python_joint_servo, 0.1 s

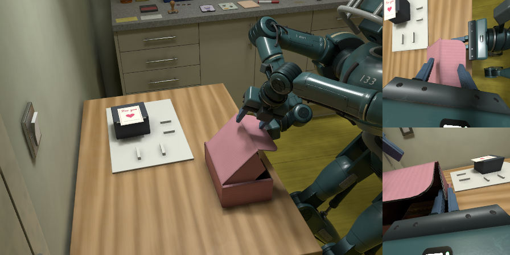R joints 115 1 -125 119 -155 97 131, 497 9 99, 99 1 -12, 1 -100 4, 9. L joints 127 43 -110 101 -54 59 125, 480 85 183, 21 -51 -83, -92 19 -35, 58. Torso joints 274. Base. Camera 801 971 760, -14 -83 -54, -98 20 -5
right.servo_j([2.008, 0.014, -2.189, 2.071, -2.704, 1.693, 2.286])
right.gripper.move(0.009)
left.servo_j([2.215, 0.743, -1.914, 1.766, -0.945, 1.027, 2.186])
left.gripper.move(0.058)
torso.move(0.274)
base.move(0.000, 0.000, 0.000)

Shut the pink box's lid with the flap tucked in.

right.servo_j([2.008, 0.015, -2.190, 2.072, -2.704, 1.690, 2.284])
right.gripper.move(0.016)
left.servo_j([2.216, 0.744, -1.913, 1.766, -0.944, 1.029, 2.185])
